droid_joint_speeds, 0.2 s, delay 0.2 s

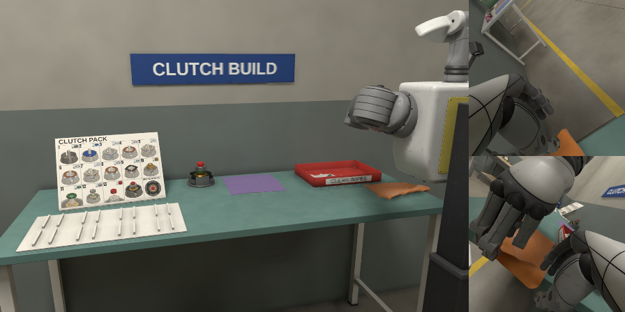R joints 50 73 -67 83 146 -62 -96, 559 -364 43, 0 31 -95, 0 95 31, 36, tips 14 25 134, 25 77 135, 7 77 135, -11 43 71. L joints 86 -7 -91 77 72 -46 16, 459 -347 52, 5 16 -99, 0 99 16, 36, tips 14 -24 134, 25 -76 136, 7 -76 135, -11 -43 71. Torso joints 810. Base. Camera -843 885 564, 94 -23 -25, -24 -97 0

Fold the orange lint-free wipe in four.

[-0.13, 0.00, 0.27, -0.08, -0.11, -0.18, 0.06, 0.66, 0.000, 0.000, 0.000, 0.000, 0.000, 0.000, 0.000, 0.000, 0.000, 0.000, 0.000, 0.000, 0.01, 0.40, 0.01, 0.59, -0.16, -0.12, 0.35, 0.65, 0.000, 0.000, 0.000, 0.000, 0.000, 0.000, 0.000, 0.000, 0.000, 0.000, 0.000, 0.000, 0.002, 0.000, 0.000, 0.00]
